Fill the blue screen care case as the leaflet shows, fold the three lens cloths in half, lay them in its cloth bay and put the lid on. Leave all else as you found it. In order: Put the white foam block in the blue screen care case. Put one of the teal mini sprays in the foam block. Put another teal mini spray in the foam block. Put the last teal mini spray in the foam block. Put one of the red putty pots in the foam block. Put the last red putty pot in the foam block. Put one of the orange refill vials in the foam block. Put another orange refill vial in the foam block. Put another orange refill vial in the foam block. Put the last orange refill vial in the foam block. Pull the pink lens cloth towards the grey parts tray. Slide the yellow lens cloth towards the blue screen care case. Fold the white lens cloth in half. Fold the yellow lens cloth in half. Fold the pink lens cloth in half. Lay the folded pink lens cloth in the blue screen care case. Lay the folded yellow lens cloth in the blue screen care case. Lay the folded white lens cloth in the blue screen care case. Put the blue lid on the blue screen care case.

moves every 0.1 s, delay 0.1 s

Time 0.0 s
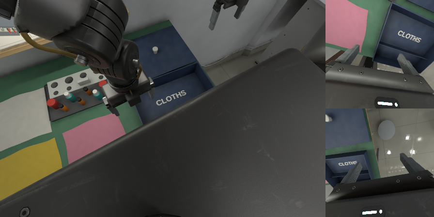C567 R556604381500600500587500549110e596503345 L476612300500600500587500549110e435495290 E471568

hold
E510494
E534480
E568460
E601441
E622429
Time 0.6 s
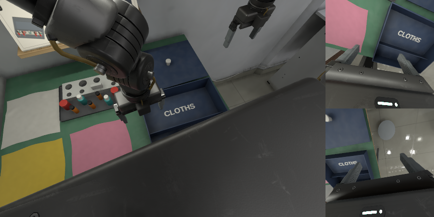C562 R578605369500600500594500535110e612504327 L486613301500600500594500535110e444496297 E480563

E627426
E613434
E583451
hold
hold
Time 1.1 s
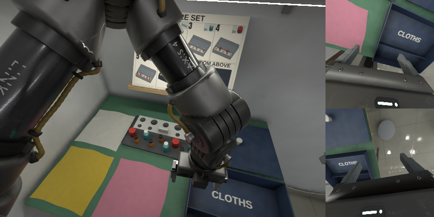C543 R638611298500600500598500478110e643510245 L523619292500600500598500478110e486502312 E512544

hold
hold
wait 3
E496500
E480500
E454499
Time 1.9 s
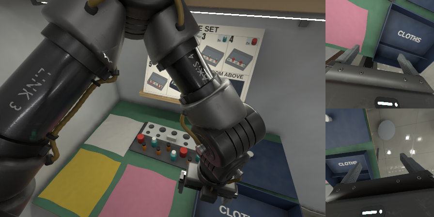C541 R640611292500600500597500474110e644510238 L526619291500600500596500474110e490503312 E515542

E422498
E392498
E366497
E346497
E332497
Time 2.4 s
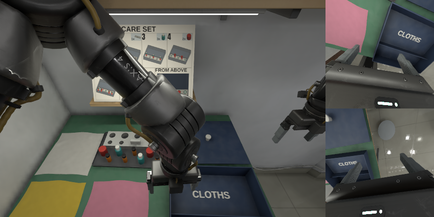C541 R606611342500600500599500513110e629510294 L500620297500600500599500513110e459503302 E492542

E327497
E330497
E341497
E357497
E382497
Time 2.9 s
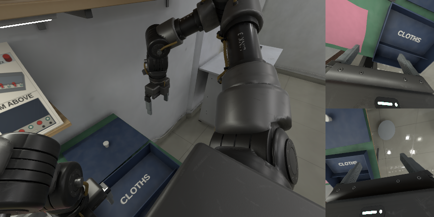C540 R481612384500600500553500585110e533511372 L448620275500600500553500584110e417503246 E442541

E411498
E445499
hold
hold
hold
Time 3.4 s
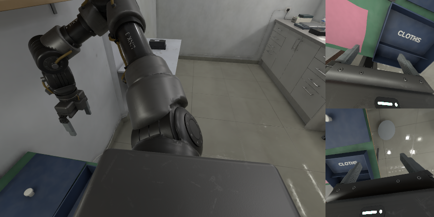C539 R414612361500600500511500599110e467511373 L434620248500600500511500599110e418503209 E416540

hold
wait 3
R500497500 L500497500
R500492500e500492500 L500492500e500492500
R500485500e500485500 L500485500e500485500
R500479499e500479500 L500479499e500479500
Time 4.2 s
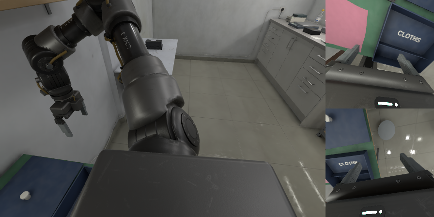C539 R413611360500600500509500600110e466510372 L433619247500600500510500600110e419503208 E415540

R501474499e501476500 L501474499e501475498
R500471499e502474499 L501471499e501473497
R500473500e501475499 L500473500e501475499
R500477500e500477500 L500478500e500478500
R500478500e500478500 L499479500e500478501
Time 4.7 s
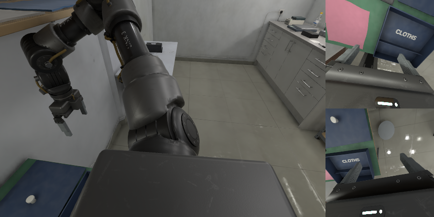C539 R413610360500600500509500600110e466510372 L433618247500600500510500600110e419502207 E415540

R500500500 L500498500e500499499
Le500497498
hold
hold
hold
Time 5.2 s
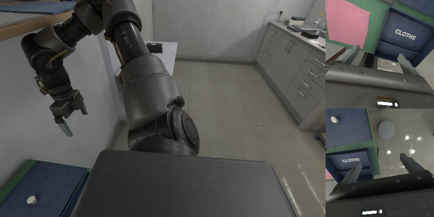C539 R413610360500600500509500600110e466510372 L434618247500600500510500600110e419502207 E415540

hold
Le491509496
L500500500e484516492
Le484516492
hold
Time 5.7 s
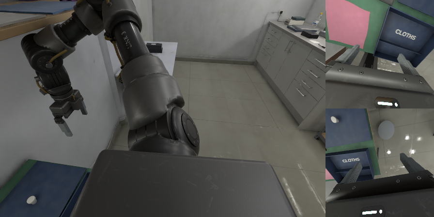C539 R413611360500600500509500600110e466510372 L433618247500600500510500600110e416505205 E415540

hold
hold
B498500500
B489500500
B475500500
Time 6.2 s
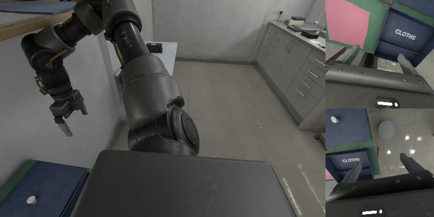C539 R413611360500600500509500600110e466510372 L433618247500600500510500600110e414507205 E415540

B460500500
B448500500
B441500500
B440500500
B443500500
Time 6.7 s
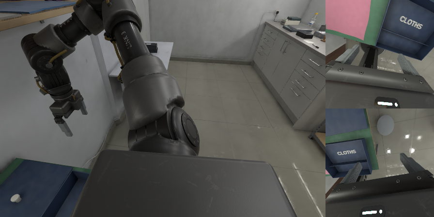C539 R413610360500600500509500600110e465510372 L433618247500600500510500600110e414507205 E415540

B453500500
B465500500
R497501500 B481500500
B494500496
B500500487
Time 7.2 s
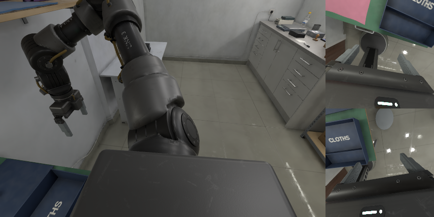C539 R412610360499600500509500600110e464510372 L433618247499600500510500600110e413507205 E415540

B501500474
R501500502 B500500460
R505499502 L504499502 B500500447
B500500437
R503500501 B500500431
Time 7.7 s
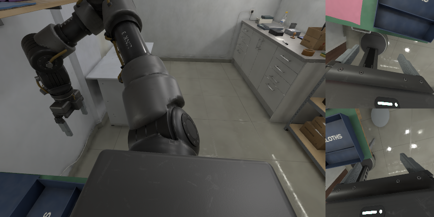C539 R413610360500600500509500600110e467510373 L434618248500600500510500600110e415507205 E415540

B500500424
B500500422
B501500420
B500500421
R501499500 B500500424
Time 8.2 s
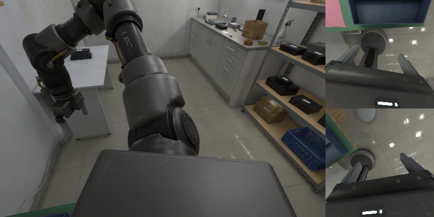C539 R414611360500600500509500600110e467510373 L434618248500600500510500600110e415507205 E415540

B500500430
B500500437
B500500448
B500500460
R499499498 B500500473
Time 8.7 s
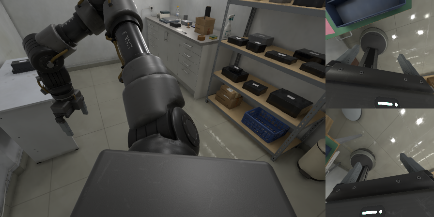C539 R413611360500600500509500600110e467510372 L433618248500600500510500600110e414507205 E415540

B500500486
R498500497 L499500498
R498500498
hold
hold
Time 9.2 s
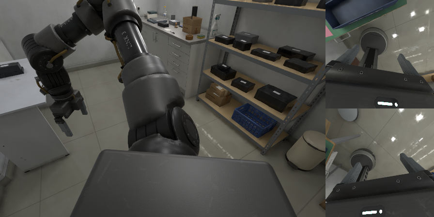C539 R413611360500600500509500600110e466510372 L433618247500600500510500600110e414507205 E415540

hold
hold
E507500
E523500
E548501
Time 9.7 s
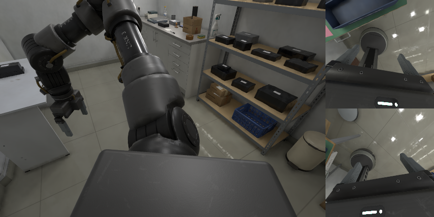C539 R413611360500600500510500600110e466510372 L433618248500600500510500599110e414507205 E415540

E576501
E603502
E627502
E649502
E665502
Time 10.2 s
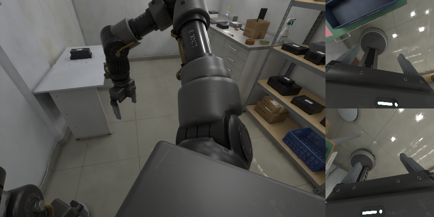C540 R470610383500600500547500588110e523510373 L445618271500600500547500588110e411507239 E438540

E677503
E681503
E681503
E676503
E666503
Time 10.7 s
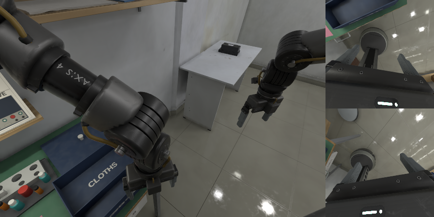C540 R599610347500600500598500518110e626510300 L497618297500600500598500518110e451506303 E489541

E649502
E628502
E603501
E576501
E545501
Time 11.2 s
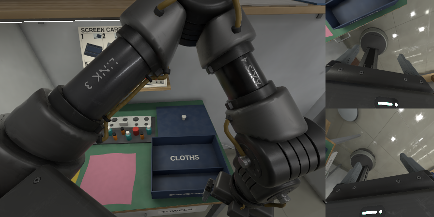C541 R652610244500600500584500445110e638509192 L543618279500600500584500445110e515506316 E533542

hold
hold
hold
hold
hold
hold
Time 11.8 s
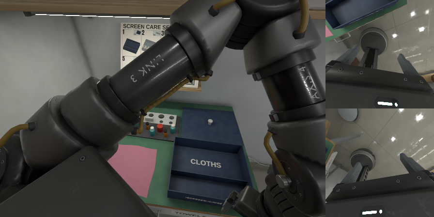C541 R653610220500600500574500433110e631509170 L550617271500600500574500433110e528506312 E542542

E501498
E502484
E503456
E506421
E508391
E509377
E508381
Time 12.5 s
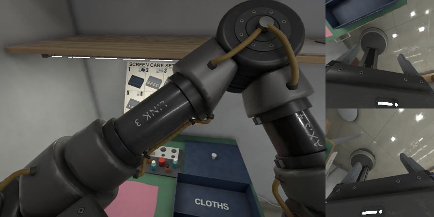C527 R652615214500600500573500431110e629515165 L551623268500600500572500431110e529511309 E543527

E507403
E504438
hold
hold
hold
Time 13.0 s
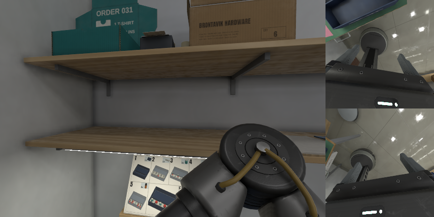C500 R652626209500600500570500429110e627525160 L553633265500600500570500429110e532522307 E545501

hold
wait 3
R500498500
R500495500e500495500 L500501500e503499500
R500491500e500491500 Le505499499
R499488501e500488500 Le507498499
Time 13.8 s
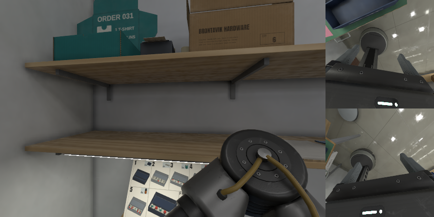C499 R652626209500600500570500429110e627526160 L553635265500600500570500429110e532523307 E545500

R499486500e500486500 Le507497499
R500482500e500482500 Le508497499
R500480500e500479500 Le509496499
R500478501e500478500 Le510496499
R499477500e500477500 Le510496498
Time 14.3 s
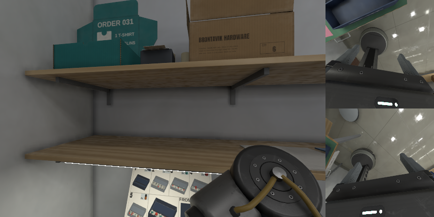C499 R652626209500600500570500429110e627526160 L553643265500600500570500429110e536529307 E545500

R500476500e500477500 Le510497498
R500475500e500476500 Le509497499
R500476500e500476500 Le509497499
R499477500e500476500 Le508496498
R499479500e501478500 Le507496498
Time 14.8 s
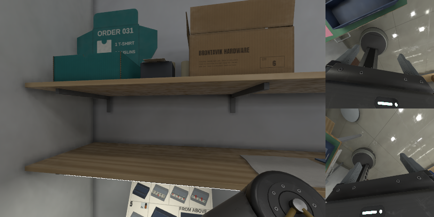C499 R652626209500600500570500429110e627526160 L553654265500600500570500429110e540539306 E545500

R500480500e501480500 Le506497498
R500483500e500483500 L499499500e505497499
R500486500e500486500 Le504498499
R499489500e500489500
R499492500e500492500
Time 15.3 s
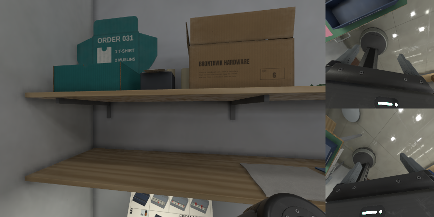C499 R652626209500600500570500429110e627526160 L553663265500600500570500429110e543546305 E545500

R500496500
hold
hold
hold
E499507
E496528
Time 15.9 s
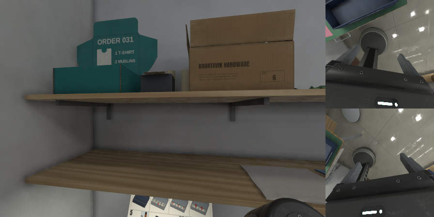C499 R652626209500600500570500429110e627526160 L552664265500600500570500429110e544548305 E545500

E492560
E487595
E483622
E481635
E482631
